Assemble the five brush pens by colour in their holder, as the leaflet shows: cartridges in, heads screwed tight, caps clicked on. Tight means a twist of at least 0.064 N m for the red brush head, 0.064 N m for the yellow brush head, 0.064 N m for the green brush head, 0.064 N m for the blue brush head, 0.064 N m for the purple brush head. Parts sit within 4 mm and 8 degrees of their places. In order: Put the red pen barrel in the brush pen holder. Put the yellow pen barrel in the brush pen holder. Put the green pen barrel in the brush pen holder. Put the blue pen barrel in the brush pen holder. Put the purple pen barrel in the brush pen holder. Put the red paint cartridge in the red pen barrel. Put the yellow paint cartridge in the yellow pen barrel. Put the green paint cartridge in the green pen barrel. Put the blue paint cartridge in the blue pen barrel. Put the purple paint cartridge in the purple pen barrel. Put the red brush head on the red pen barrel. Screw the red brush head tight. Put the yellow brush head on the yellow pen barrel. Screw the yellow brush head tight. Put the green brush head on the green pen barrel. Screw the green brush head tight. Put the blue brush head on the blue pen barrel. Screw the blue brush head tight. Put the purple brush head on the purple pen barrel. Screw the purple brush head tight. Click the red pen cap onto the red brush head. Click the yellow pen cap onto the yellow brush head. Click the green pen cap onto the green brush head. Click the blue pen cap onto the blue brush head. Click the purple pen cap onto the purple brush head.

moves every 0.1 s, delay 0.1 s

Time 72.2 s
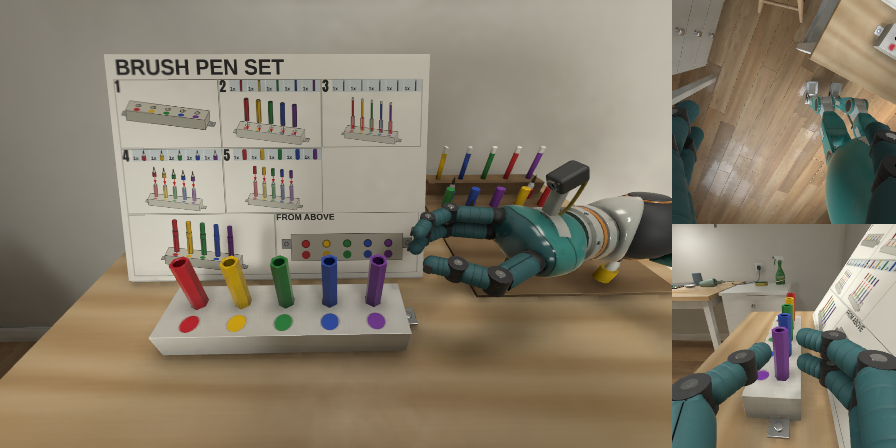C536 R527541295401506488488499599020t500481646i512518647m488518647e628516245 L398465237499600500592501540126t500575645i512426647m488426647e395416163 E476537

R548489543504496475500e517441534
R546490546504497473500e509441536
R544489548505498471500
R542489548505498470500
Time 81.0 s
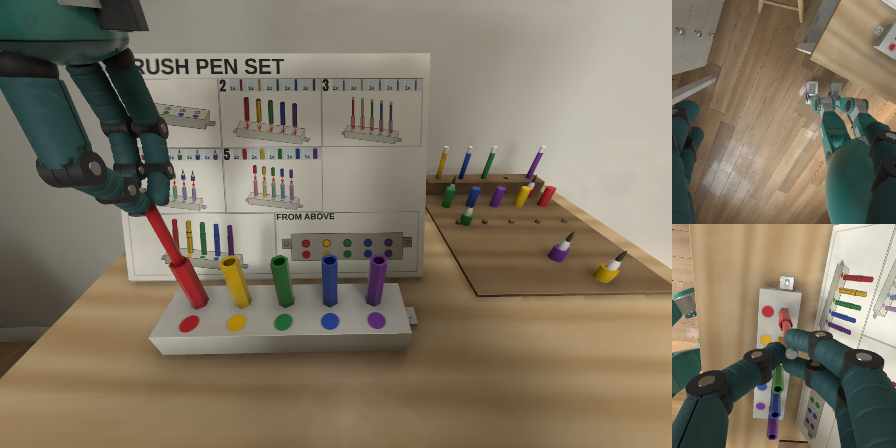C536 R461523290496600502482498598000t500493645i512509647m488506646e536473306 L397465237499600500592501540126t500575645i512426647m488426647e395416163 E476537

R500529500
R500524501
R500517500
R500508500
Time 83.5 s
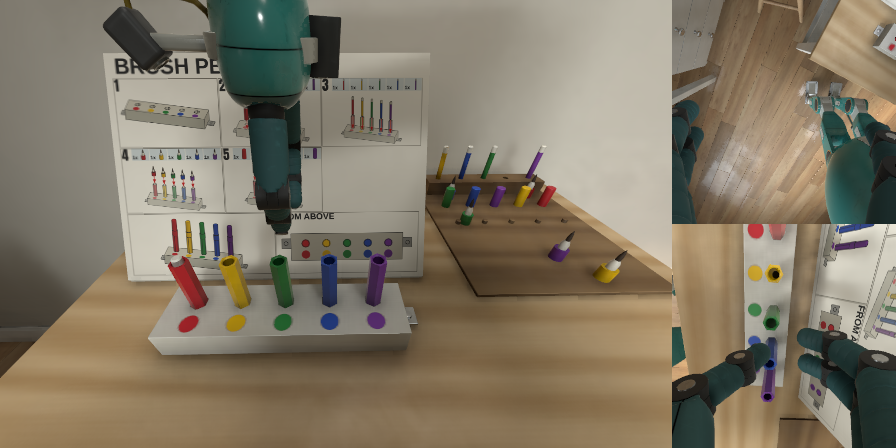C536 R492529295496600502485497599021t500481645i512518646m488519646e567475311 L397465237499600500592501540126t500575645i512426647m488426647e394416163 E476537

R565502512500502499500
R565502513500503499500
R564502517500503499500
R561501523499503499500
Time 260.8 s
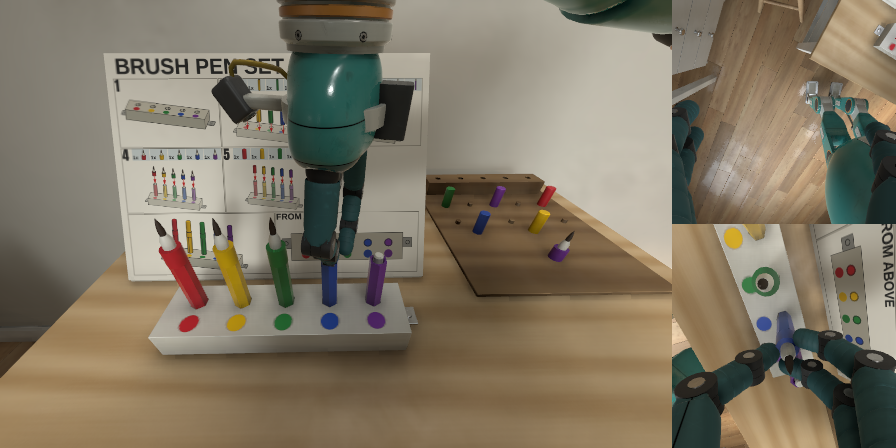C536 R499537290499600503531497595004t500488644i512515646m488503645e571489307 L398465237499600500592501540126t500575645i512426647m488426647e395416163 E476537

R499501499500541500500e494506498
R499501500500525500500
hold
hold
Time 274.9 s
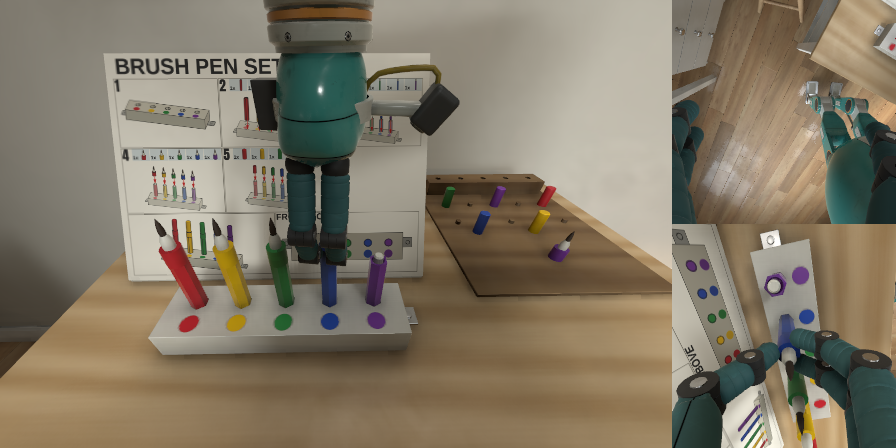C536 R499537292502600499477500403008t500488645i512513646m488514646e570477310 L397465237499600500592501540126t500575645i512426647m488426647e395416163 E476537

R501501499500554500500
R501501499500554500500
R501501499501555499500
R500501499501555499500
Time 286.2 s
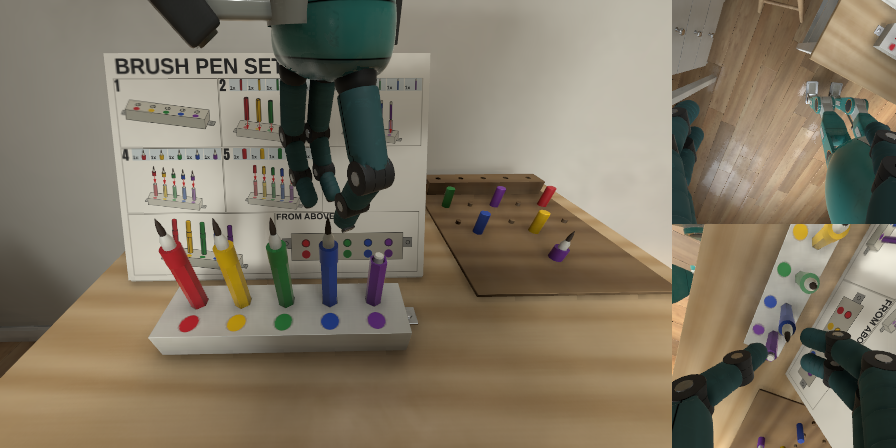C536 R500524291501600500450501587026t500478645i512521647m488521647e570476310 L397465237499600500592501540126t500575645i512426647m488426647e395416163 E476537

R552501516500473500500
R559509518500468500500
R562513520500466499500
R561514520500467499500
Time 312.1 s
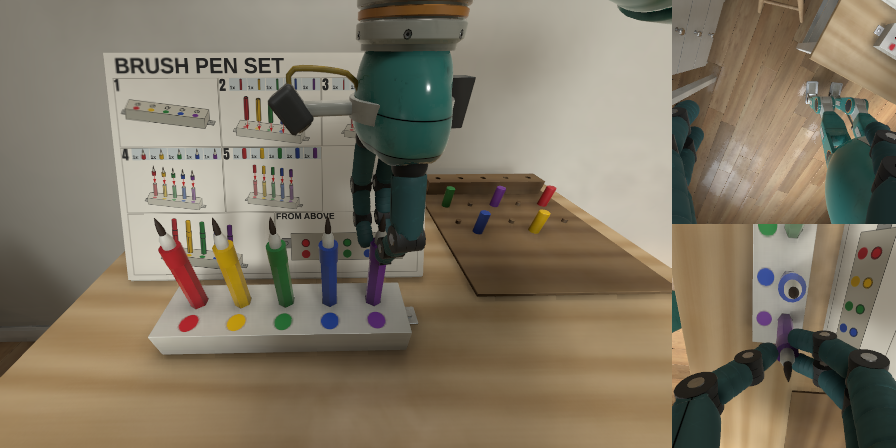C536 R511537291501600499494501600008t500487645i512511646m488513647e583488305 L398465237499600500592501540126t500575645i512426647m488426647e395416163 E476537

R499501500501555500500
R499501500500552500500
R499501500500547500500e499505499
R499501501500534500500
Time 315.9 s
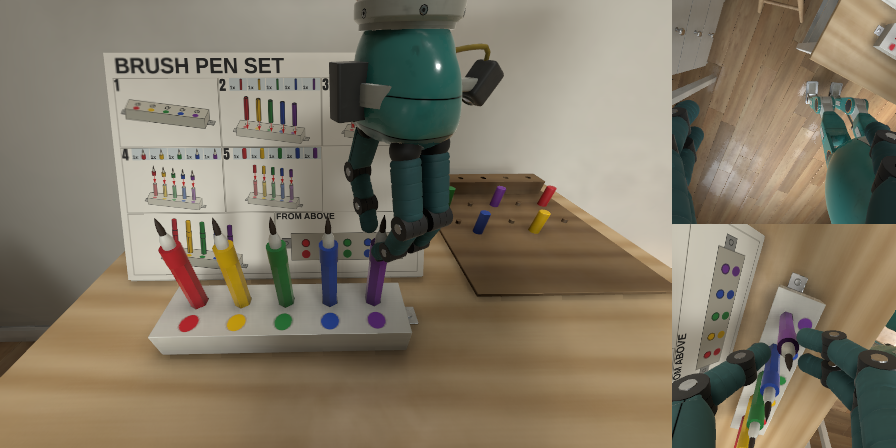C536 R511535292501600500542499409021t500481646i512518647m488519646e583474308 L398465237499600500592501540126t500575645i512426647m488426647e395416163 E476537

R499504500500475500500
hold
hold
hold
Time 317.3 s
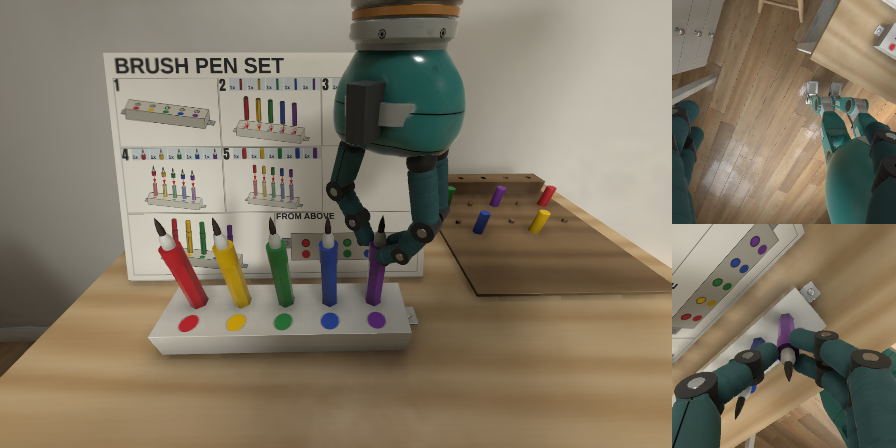C536 R510537292502600499579498439009t500487645i512512646m488514646e582475308 L398465237499600500592501540126t500575645i512426647m488426647e395416163 E476537

R501501501500541500500
R501501501501551500500
R501501500501556500500
R501501500500557500500e501503499
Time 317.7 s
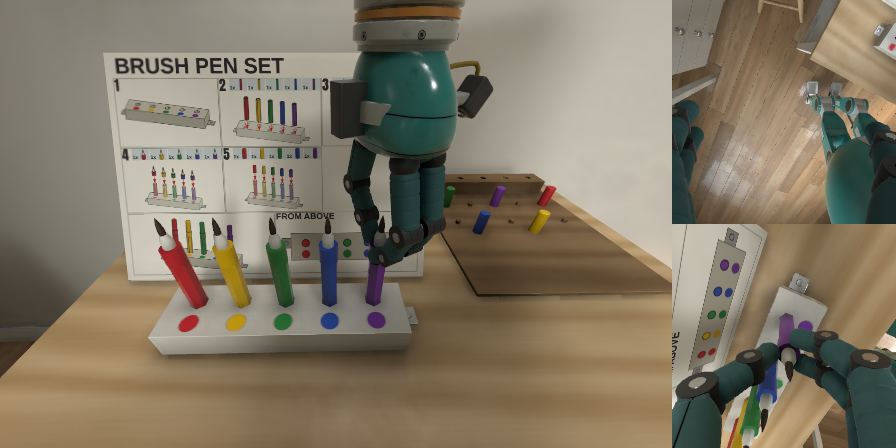C536 R511537292501600499536499407008t500488645i512512646m488514646e583476308 L398465237499600500592501540126t500575645i512426647m488426647e395416163 E476537

R501501500500557500500
R501501500500557499500
R501501499500557499500
R501501499501558500500
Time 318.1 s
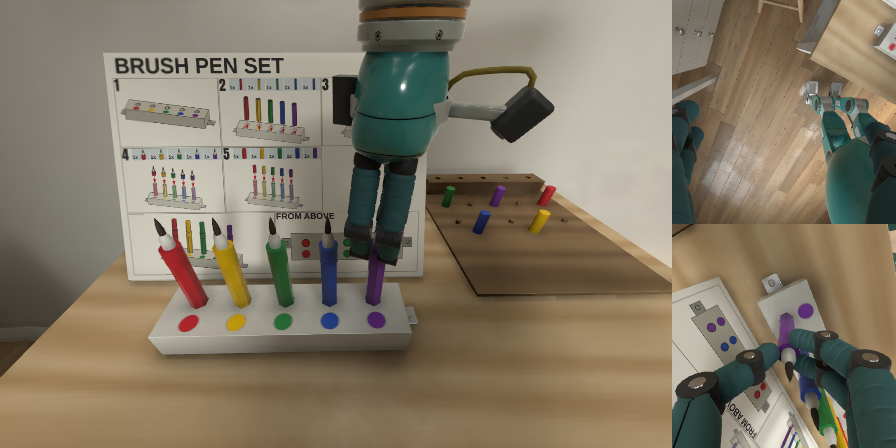C536 R511537292501600499455500411008t500488645i512512646m488514646e584478308 L398465237499600500592501540126t500575645i512426647m488426647e395416163 E476537

R500501499501558500500
R500501499500557500500
R500501500500557499500
R500501500500557499500
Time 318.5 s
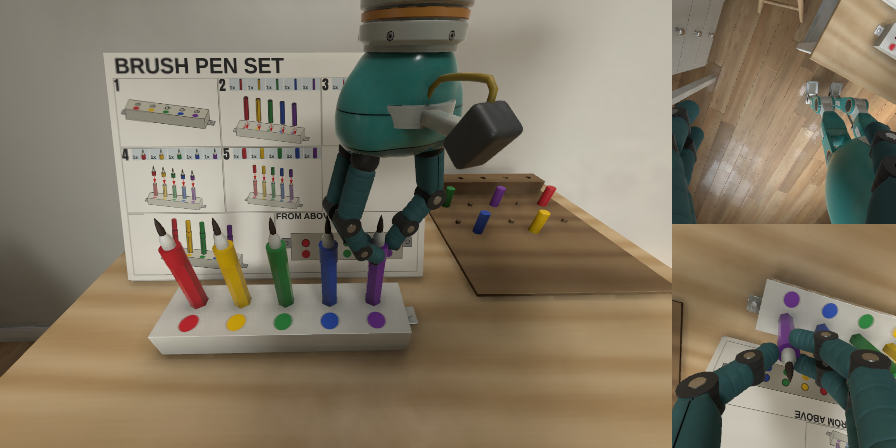C536 R511537292501600499406501466008t500488645i512512646m488514646e584481307 L398465237499600500592501540126t500575645i512426647m488426647e395416163 E476537

R499501499501554500500
R500501499501548500500
R500501500500535500500
R500501501500517500500i500493497m500487495
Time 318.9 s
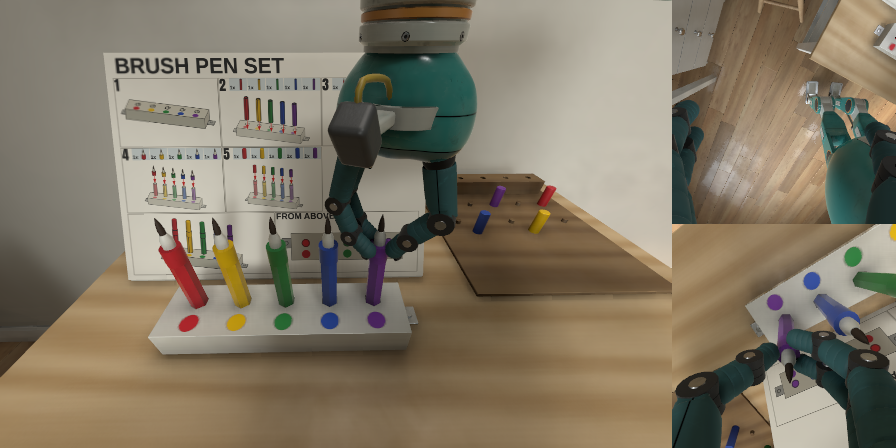C536 R512537291501600499414501551008t500488645i512510645m488515646e584484306 L398465237499600500592501540126t500575645i512426647m488426647e395416163 E476537

hold
hold
R500501501500512499500
R500500501500524499500
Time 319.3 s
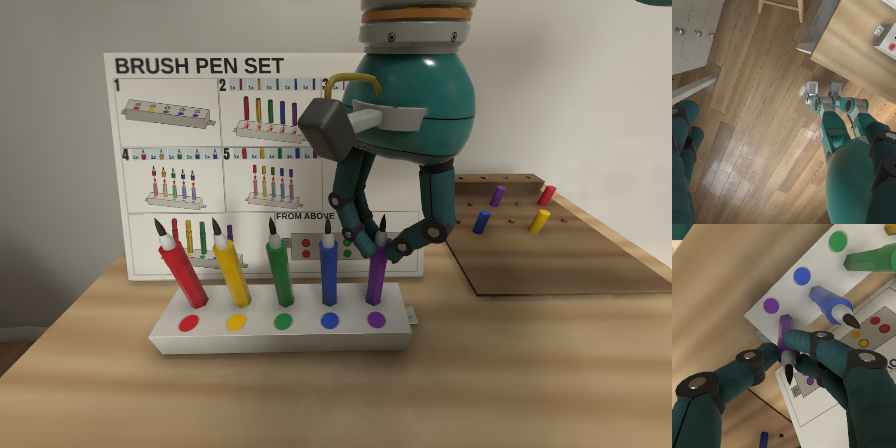C536 R511537291501600499423501563007t500488645i512509645m488515646e584485306 L398465237499600500592501540126t500575645i512426647m488426647e395416163 E476537

R500500501501529500500i500495498m500486494
R500500502501528500500
R500500502500518500500i500499500m500484494
R500500502500507500500
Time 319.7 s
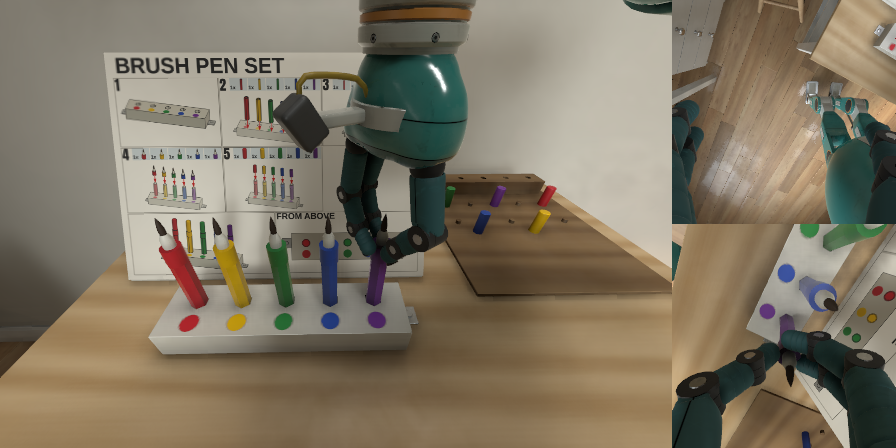C536 R511537291501600499447501585006t500488645i512506644m488516646e583487306 L398465237499600500592501540126t500575645i512426647m488426647e395416163 E476537

hold
hold
Rt500511495i500501500m500487495
Rt500504499m500495499
Rt500499500m500501500
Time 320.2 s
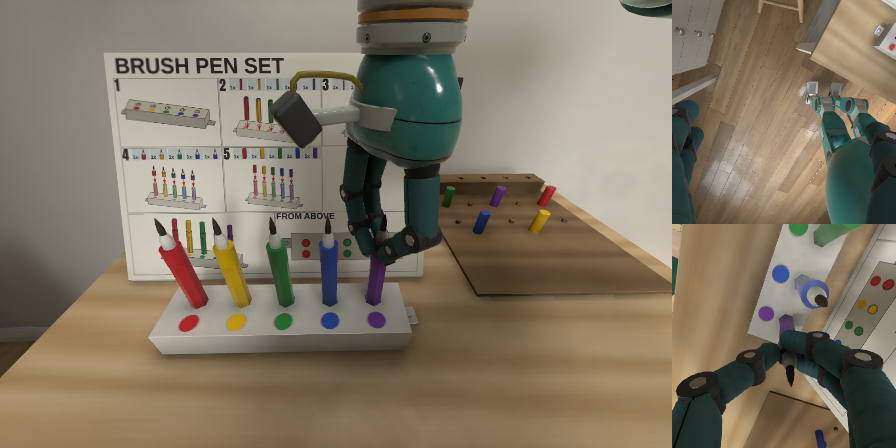C536 R511537291501600499457501590006t500488645i512505644m488516646e583487306 L398465237499600500592501540126t500575645i512426647m488426647e395416163 E476537

Rt500498500i500503500m500502500
Rt500497500i500504501m500503500
Rt500496500i500506501m500504500
Rt500493500i500513502m500505500
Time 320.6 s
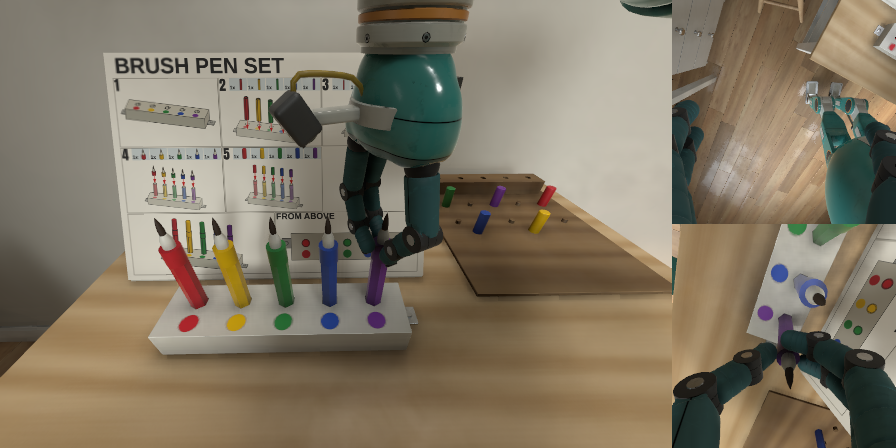C536 R511537291501600499457501590010t500485645i512507644m488519647e583487306 L398465237499600500592501540126t500575645i512426647m488426647e395416163 E476537

Ri500515502m500502500
Ri500510502m500499500
Ri500504501
R500498499
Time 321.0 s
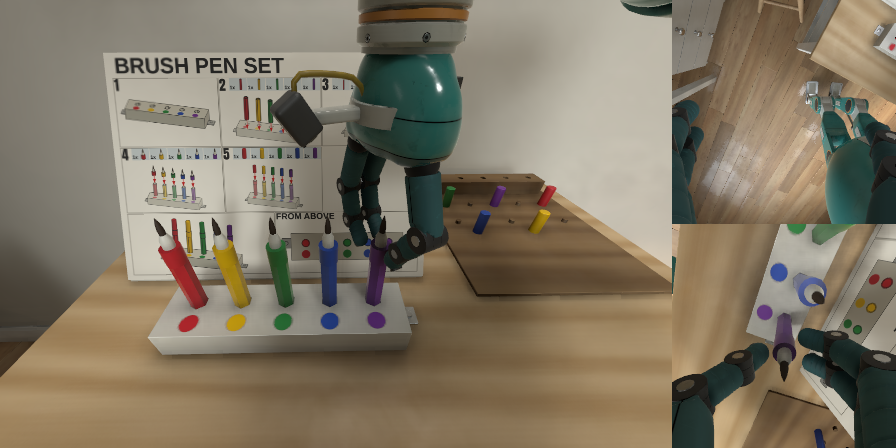C536 R511537291501600499457501590025t500479645i512520646m488522647e583487306 L398465237499600500592501540126t500575645i512426647m488426647e395416163 E476537

R500489499i500499500
R500478500
R500470500e498476505
R502468501e502466506
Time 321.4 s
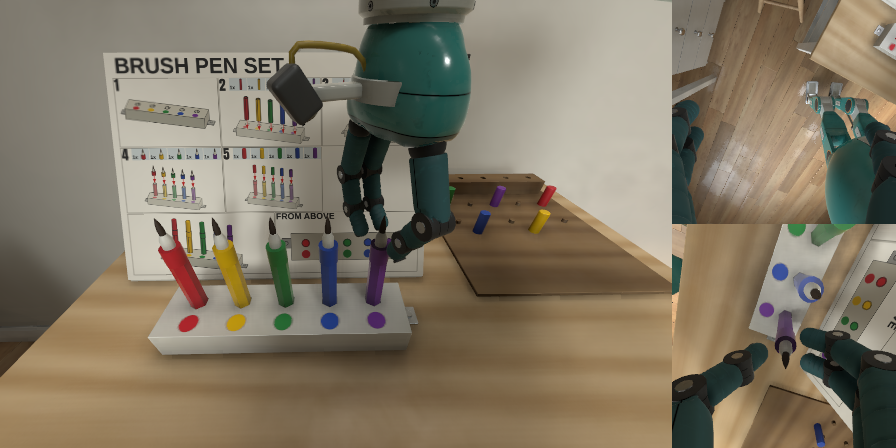C536 R511533291501600499457501590025t500478645i512520647m488521647e583485306 L398465237499600500592501540126t500575645i512426647m488426647e395416163 E476537

R514474507500501500500e517469500
R529485515499502500500
R543497524500504500500
R551507529500504500500
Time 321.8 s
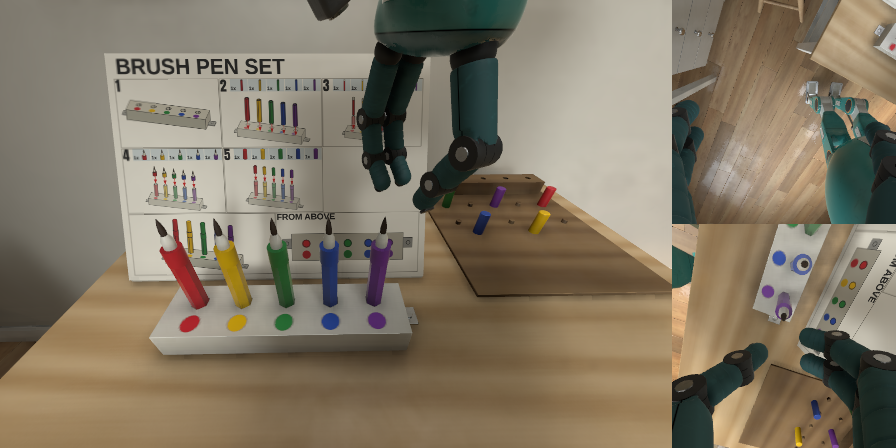C536 R517522294501600499458501591025t500478645i512520647m488521647e590473306 L397465237499600500592501540126t500575645i512426647m488426647e395415163 E476537

R552512532500504500500
R550513534500505500500
R549515538501505500500
R547516539501504500500
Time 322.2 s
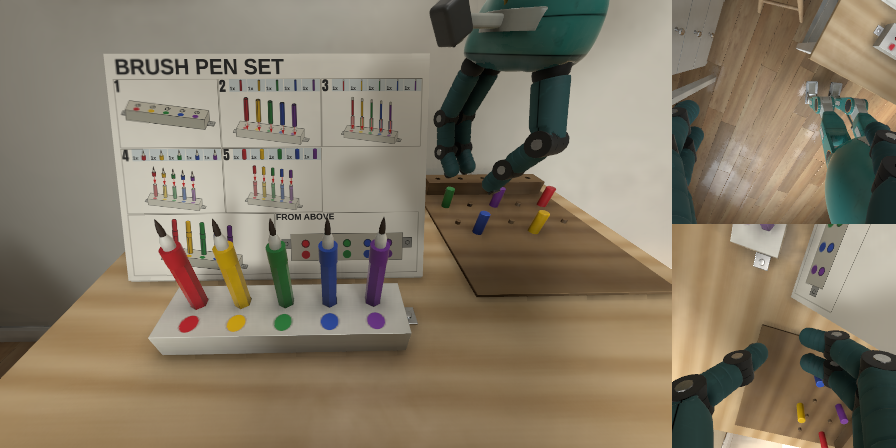C536 R539526308501600499464501593025t500478645i512520647m488521647e612468294 L397465237499600500592501540126t500575645i512426647m488426647e395416163 E476537

R546518541501504500500
R545518542501504500500
R546516541501504500500
R548514538501504500500
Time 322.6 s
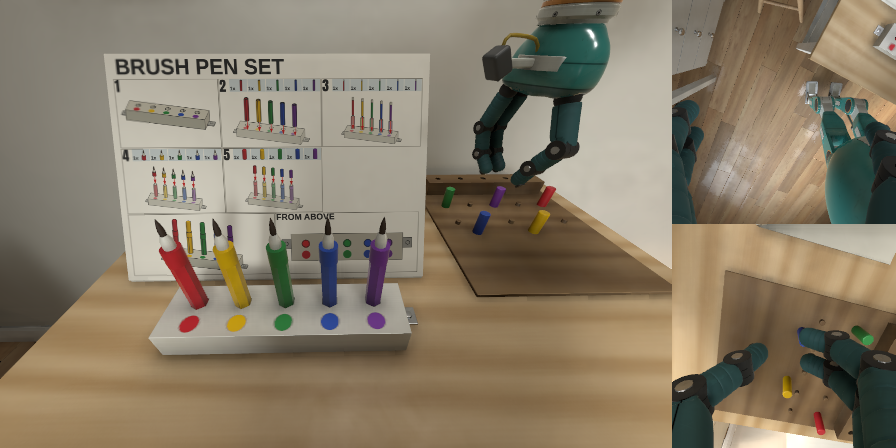C536 R559534325500600499470501595025t500478645i512520647m488521647e622465286 L398465237499600500592501540126t500575645i512426647m488426647e395416163 E476537

R551512535500504500500
R553510532500504500500
R555508530501504500500
R555507528501504500500
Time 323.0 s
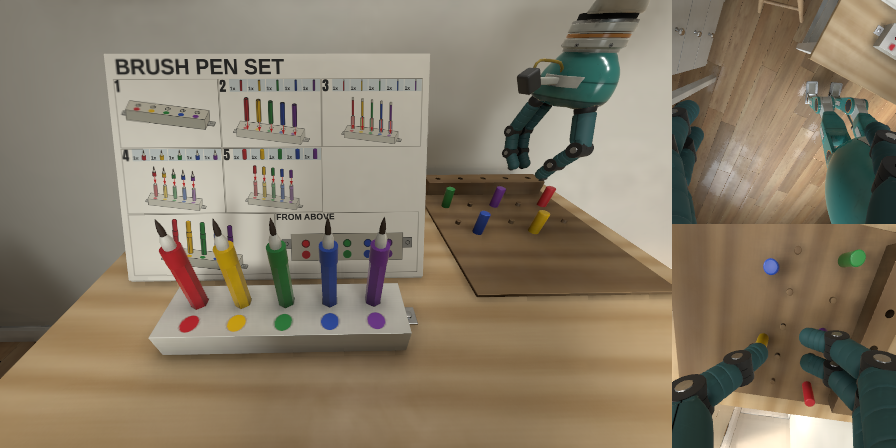C536 R581539340500600499476501597025t500478645i512520647m488521647e625464282 L398465237499600500592501540126t500575645i512426647m488426647e395416163 E476537

R552509527501503499500
R547512524501503499500
R530517515
R513519507
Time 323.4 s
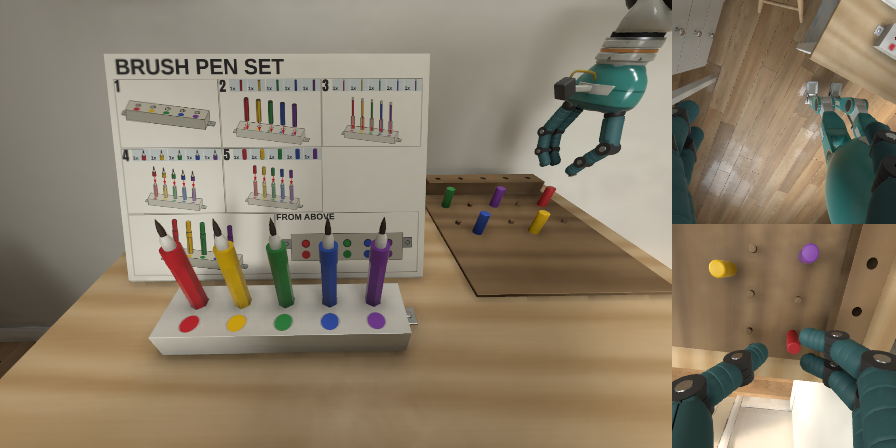C536 R604543351500600500481500598025t500478645i512520647m488521647e625467282 L398465237499600500592501540126t500575645i512426647m488426647e395416163 E476537

R503514502
hold
hold
hold
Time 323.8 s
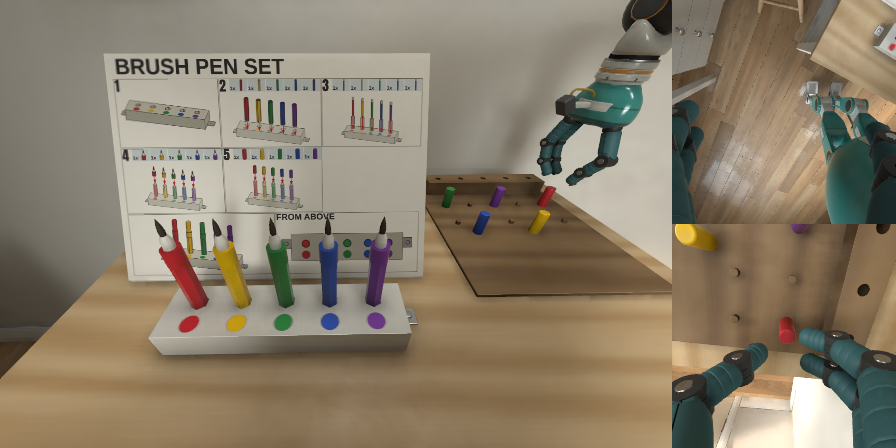C536 R607549353500600500481500598025t500478645i512520647m488521647e624470283 L398465237499600500592501540126t500575645i512426647m488426647e395416163 E476537

R499511500
R498522500
R498523499
R499515500
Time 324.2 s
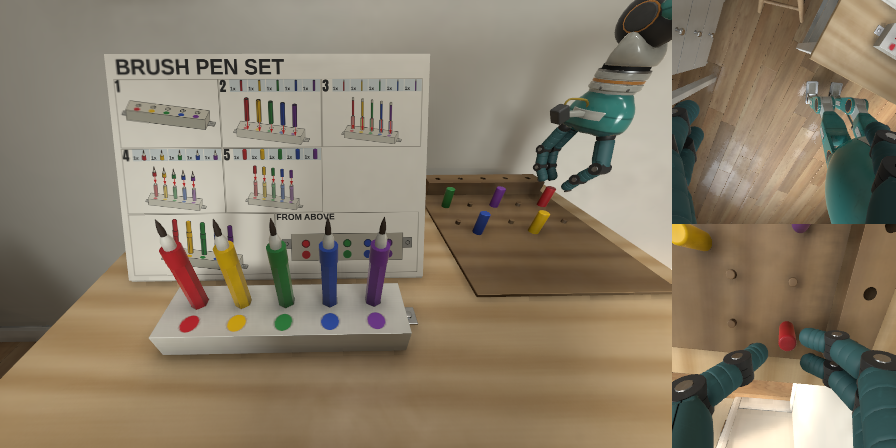C536 R607553353500600500481500598025t500478645i512520647m488521647e623473284 L398465237499600500592501540126t500575645i512426647m488426647e395416163 E476537

R500508500
hold
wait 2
Rt500505500i500495500m500495500
R501500500
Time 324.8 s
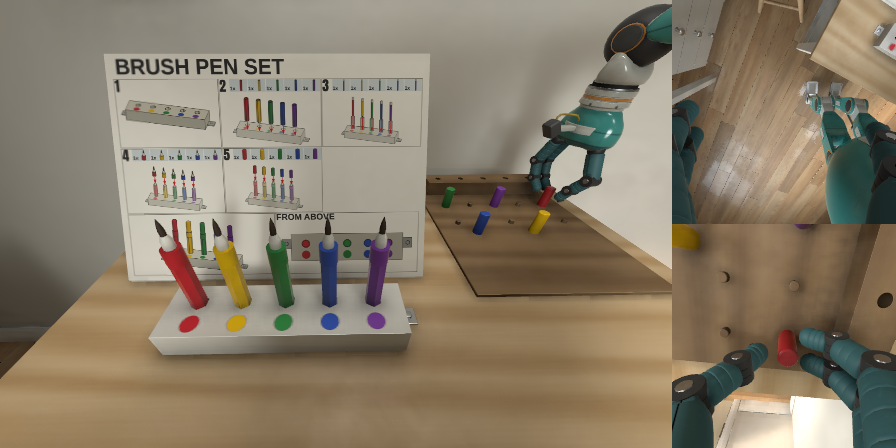C536 R607557353500600500481500598025t500478645i512520647m488521647e623475284 L398465237499600500592501540126t500575645i512426647m488426647e395416163 E476537

Rt500505500i500495500m500495500
Rt500505500i500495500m500495500
Rt500505500i500495500m500495500
Rt500505500i500495500m500495500
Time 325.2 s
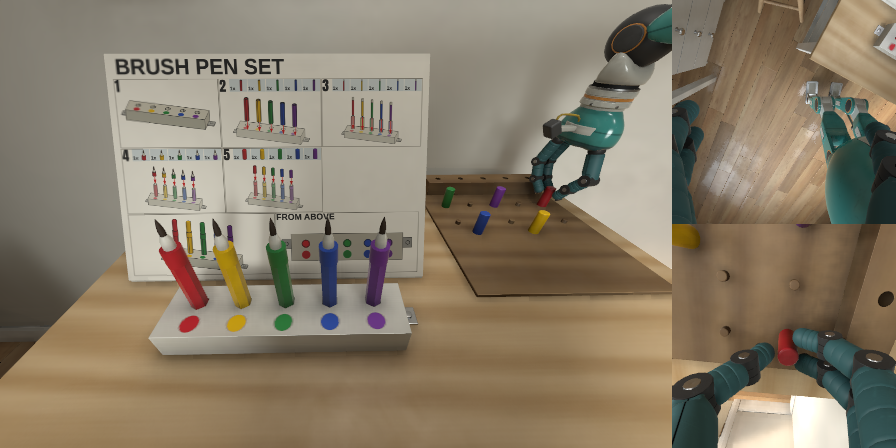C536 R607557353500600500481500598013t500484645i512514647m488515647e623475284 L398465237499600500592501540126t500575645i512426647m488426647e395416163 E476537

Rt500500501i500495500m500495500
Rt500503499i500497499m500497499
Rt500510496i500494497m500494497
Rt500516492i500490495m500490495
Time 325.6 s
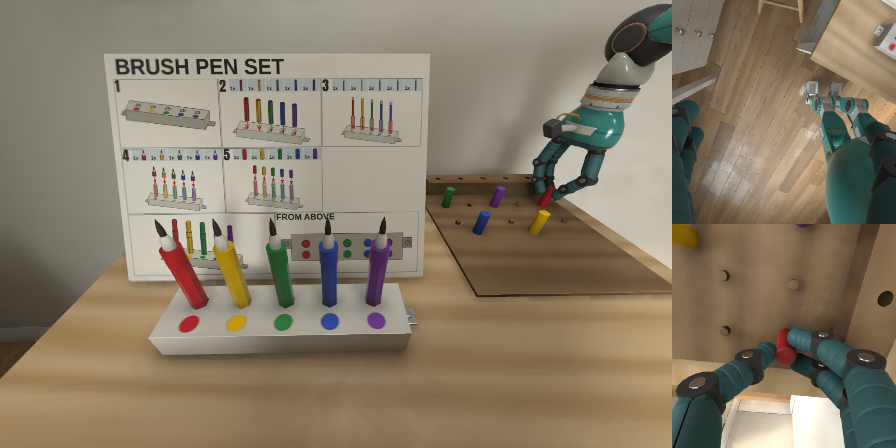C536 R607557353500600500481500598008t500486646i512511647m488511647e623475284 L398465237499600500592501540126t500575645i512426647m488426647e395416163 E476537

Rt500516492i500489495m500489495
Rt500515493i500489495m500488495
Ri500488495
hold
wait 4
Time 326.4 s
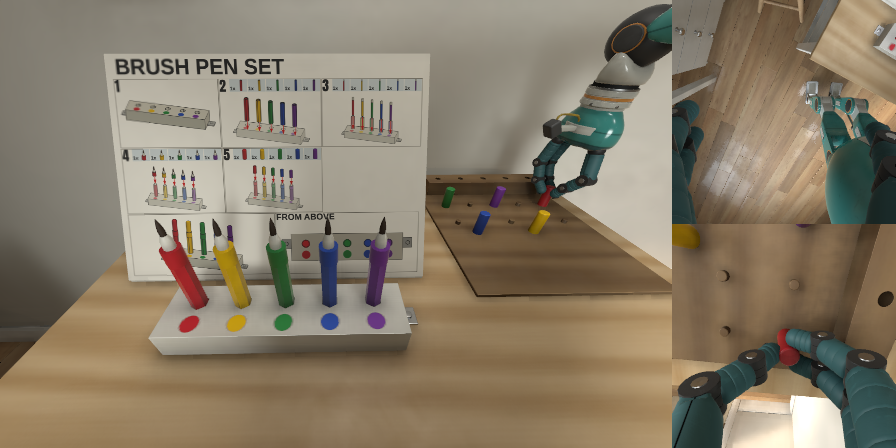C536 R607557353500600500481500598004t500490645i512510646m488511646e623475284 L398465237499600500592501540126t500575645i512426647m488426647e395416163 E476537

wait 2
R500497500
R500490500
R499480500
R497471499
R487464495
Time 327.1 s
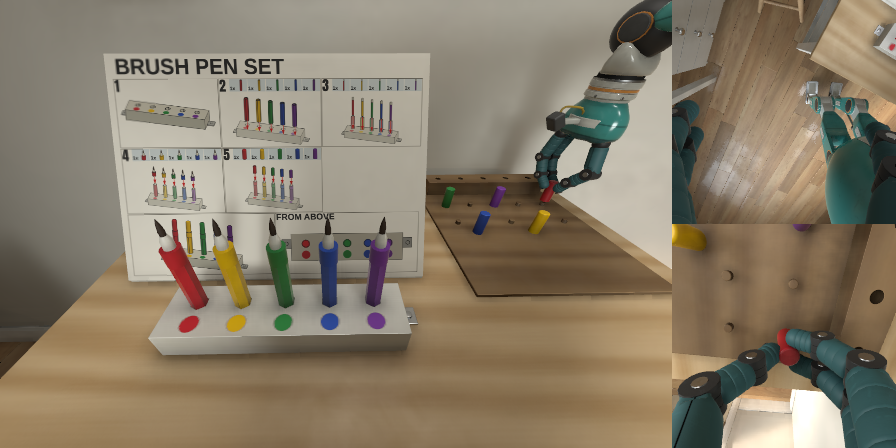C536 R607553353500600500481500598004t500490645i512510646m488511646e624473284 L398465237499600500592501540126t500575645i512426647m488426647e395416163 E476537

R474460489e504474496
R461461483
R452465480
R448469477
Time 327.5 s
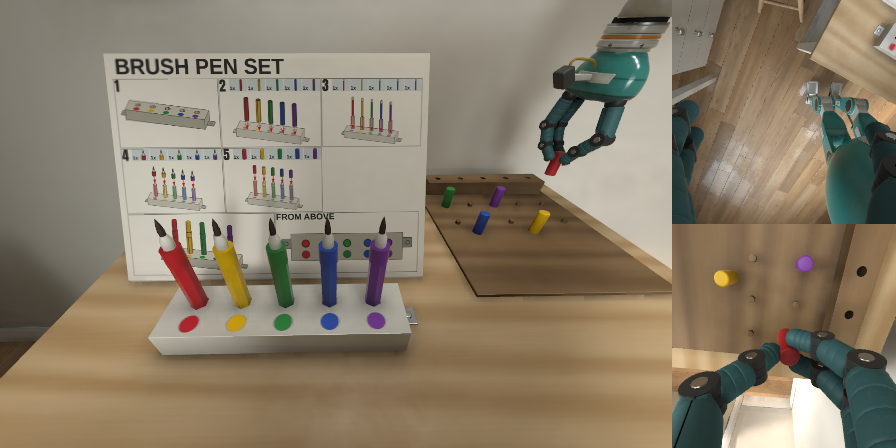C536 R596537349500600501481499598004t500490645i512510646m488511646e625463282 L397465237499600500592501540126t500575645i512426647m488426647e395416163 E476537

R448471475
R449474471
R450478467
R451483462
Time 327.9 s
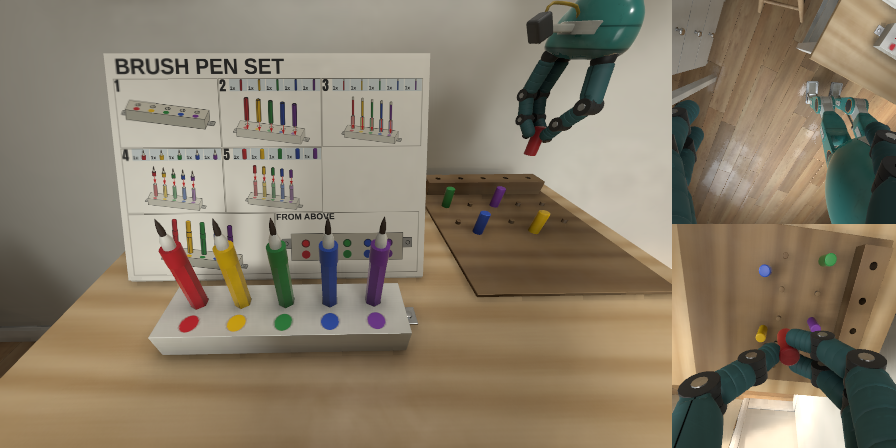C536 R574524338501600501481499598004t500490645i512510646m488511646e624459283 L398465237499600500592501540126t500575645i512426647m488426647e395415163 E476537

R452487458
R453490456
R453492457
R450493461e471512526
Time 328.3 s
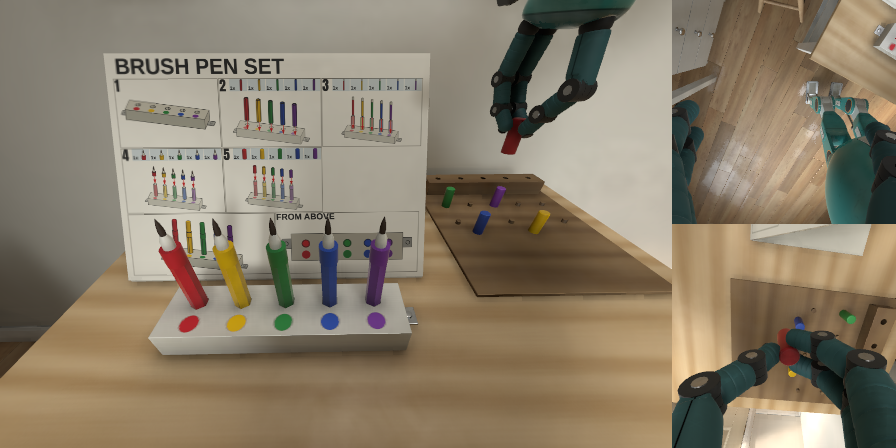C536 R553518321501600501481499598004t500490645i512510646m488511646e620461287 L398465237499600500592501540126t500575645i512426647m488426647e395415163 E476537

R445495466e460515532
R441496472e448517534
R439496478499501500500
R437496482e435508528
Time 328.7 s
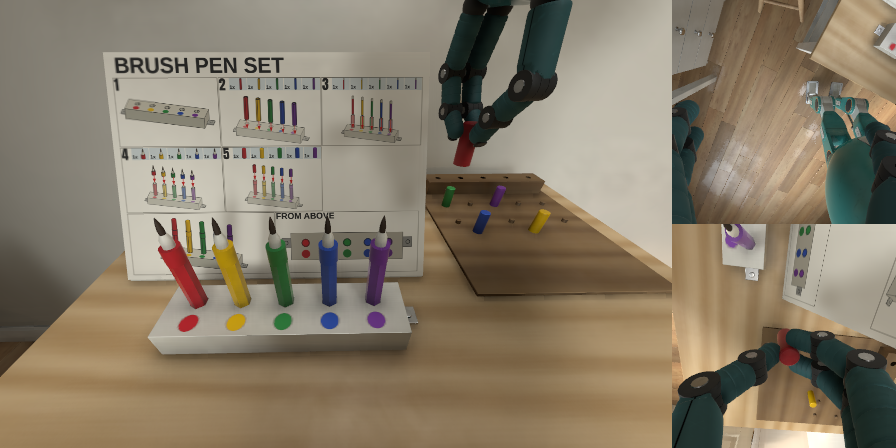C536 R533515307501600501481499598004t500490645i512510646m488511646e604467300 L398465237499600500592501540126t500575645i512426647m488426647e395415163 E476537

R437497485e435496522
R436496486e434494516
R436496486e433498509
R437497485e434500503
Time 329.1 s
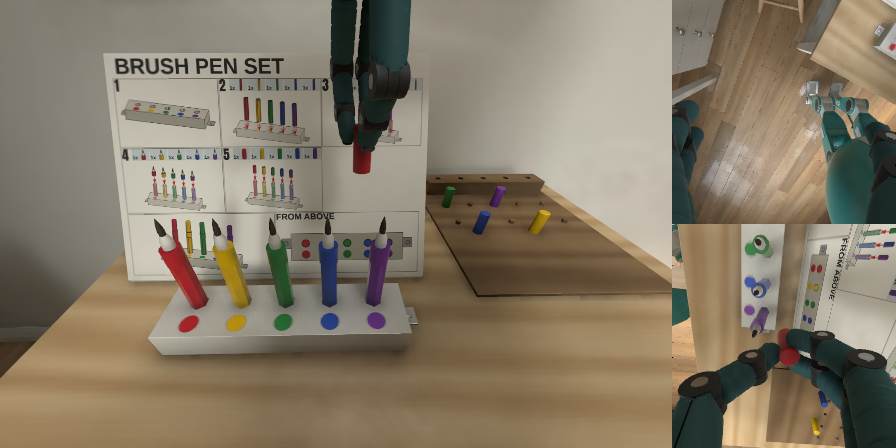C536 R506514300501600500482500598004t500490645i512510646m488511646e575467310 L398465237499600500592501540126t500575645i512426647m488426647e395415163 E476537

R437497486
R438498486
R440498486
R452503489
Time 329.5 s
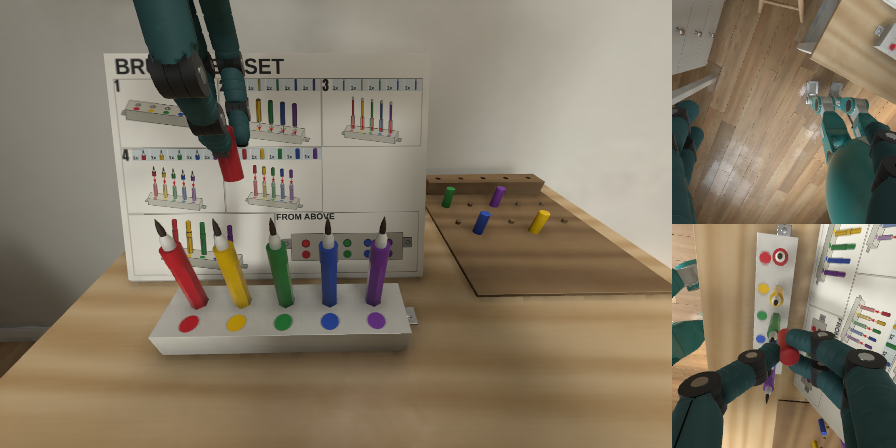C536 R476513294502600500482500598004t500490645i512510646m488511646e546467310 L398465237499600500592501540126t500575645i512426647m488426647e395415163 E476537

R472513494
R488514498
R497508500
hold
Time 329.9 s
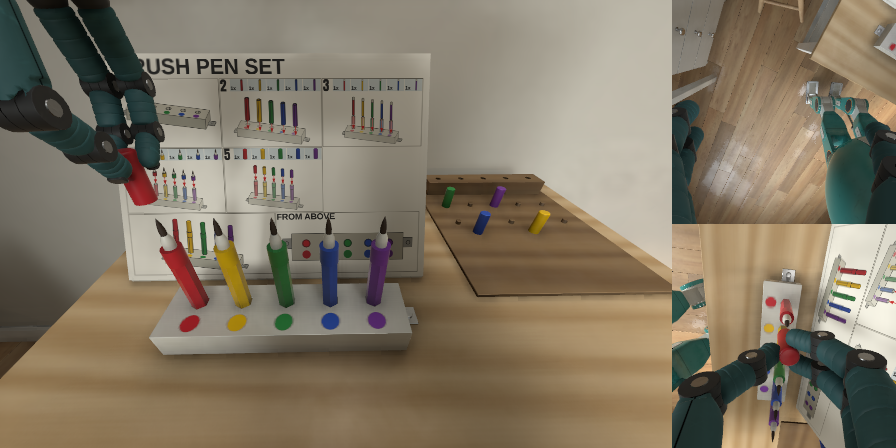C536 R462516290501600500482500598004t500490645i512510646m488511646e533468306 L398465237499600500592501540126t500575645i512426647m488426647e395416163 E476537

hold
hold
R500502500502500501500
R500504500504500501500
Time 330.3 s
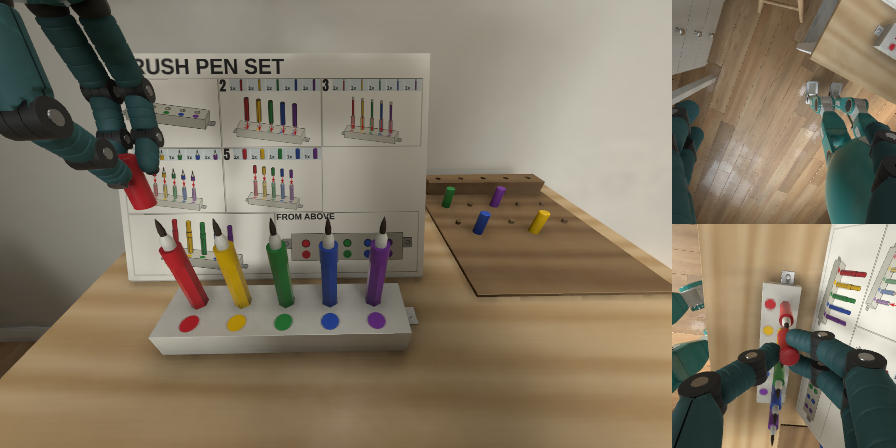C536 R461517290500600501482499598004t500490645i512510646m488511646e533469306 L398465237499600500592501540126t500575645i512426647m488426647e395416163 E476537

R500506499505500501500
R500507499504500500500
R500508500
R500509500
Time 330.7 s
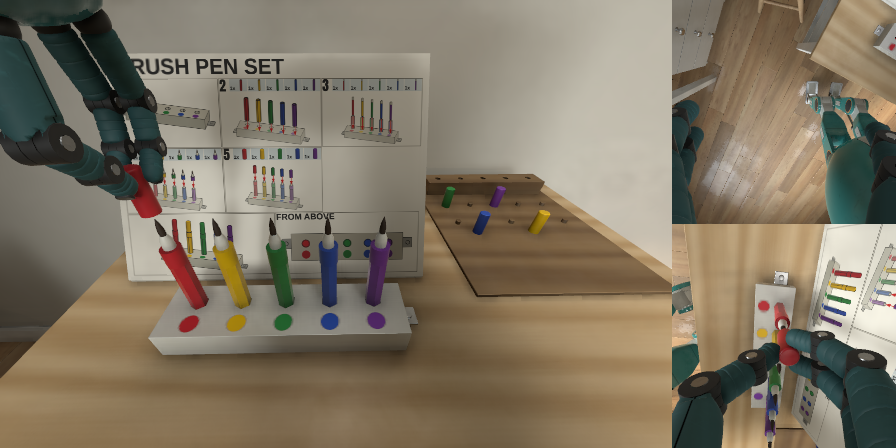C536 R461519290500600507482493598004t500490645i512510646m488511646e533469306 L398465237499600500592501540126t500575645i512426647m488426647e395416163 E476537

R500513500
R500515500
R500515500
R500513500
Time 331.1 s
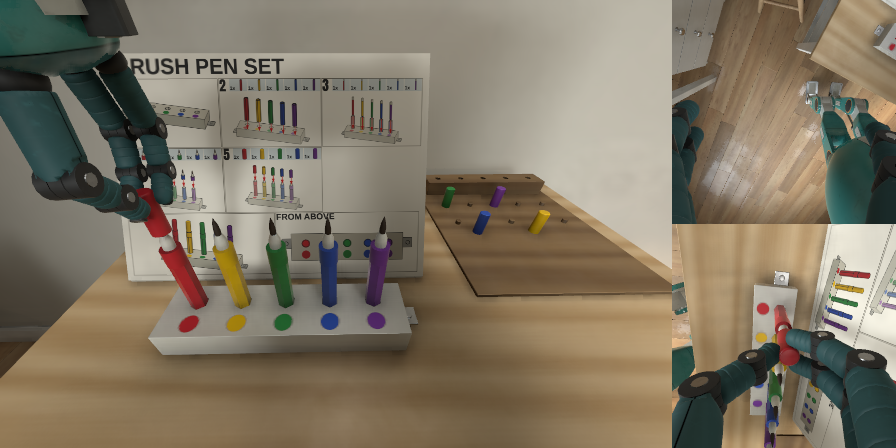C536 R461525290500600507482493598004t500490645i512510646m488511646e533472306 L398465237499600500592501540126t500575645i512426647m488426647e395416163 E476537

R500511500
R500510500
R500510500
R501511500
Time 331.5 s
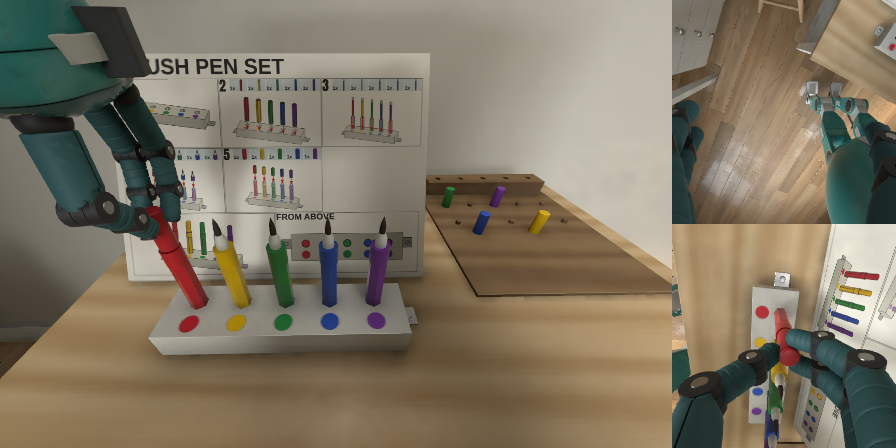C536 R461529290499600507482493598004t500490644i512510646m488511646e533475305 L398465237499600500592501540126t500575645i512426647m488426647e395416163 E476537

hold
R501507501
R501503501
R501499500
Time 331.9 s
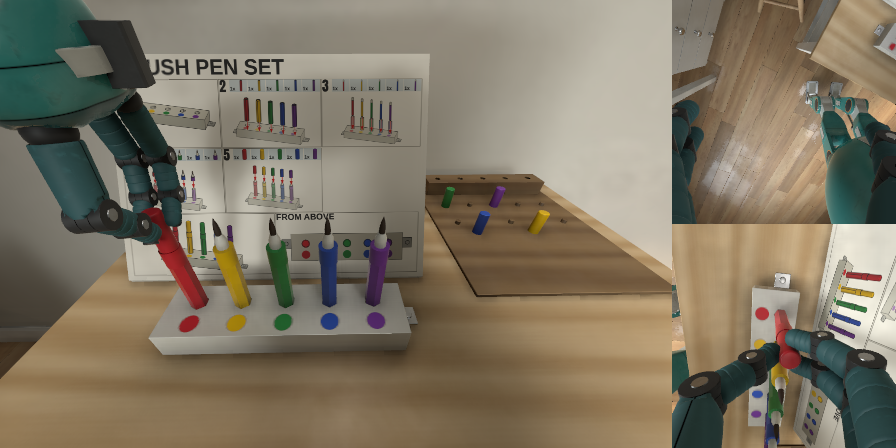C536 R461530290499600507482493598003t500490644i512509646m488510646e533476305 L397465237499600500592501540126t500575645i512426647m488426647e395415163 E476537

R501495500
R501493501
R500494501
hold
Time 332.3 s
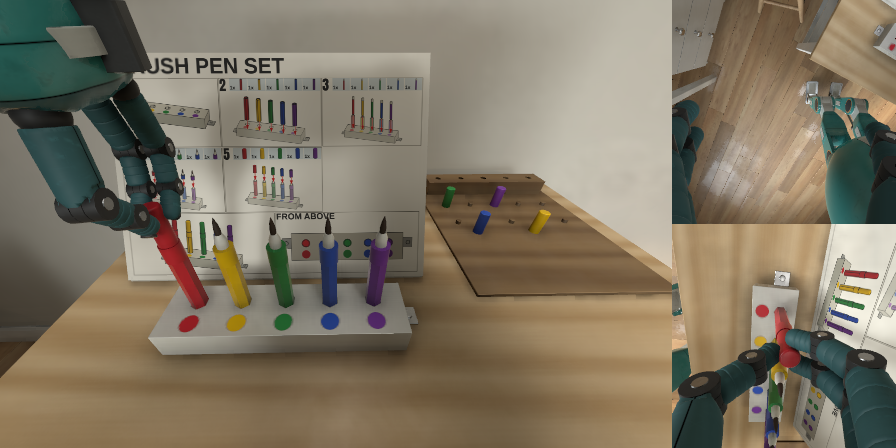C536 R461528290500600507482493598003t500490645i512509646m488510646e533474306 L398465237499600500592501540126t500575645i512426647m488426647e395416163 E476537

hold
hold
R500503500
R500506500
R500505500e500499500
